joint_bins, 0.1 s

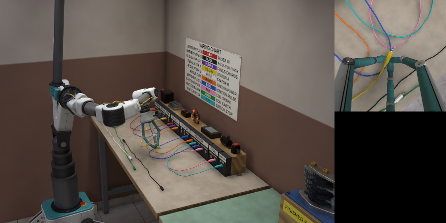R joints 132 81 -121 122 -104 97 17, 431 -427 73, 13 -33 -93, -93 -37 0, 5, tips 0 -18 198, 5 1 200, -2 2 198. Torso joints 261. Base. Camera -429 -2183 997, 44 83 -34, 88 -47 0

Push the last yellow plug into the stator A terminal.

127 125 128 125 129 119 108 29 128 128 128 128 128 128 128 128 128 129 128 128 128
